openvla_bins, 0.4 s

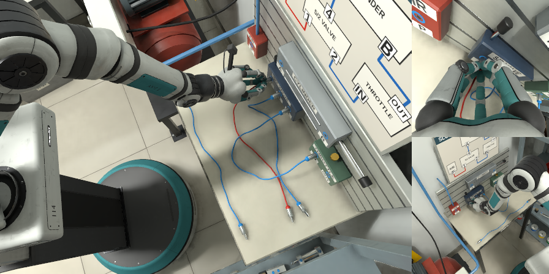R 159 -163 850, 84 -18 51, 24 97 -6, 7, tips 0 -12 147, 12 -4 147, 8 10 147, -6 9 147, -10 -3 147. Camera 884, -16 -28 -95

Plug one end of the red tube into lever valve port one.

129 128 128 128 128 128 42 128 117 128 138 125 128 134 136 128 120 139 128 113 124 128
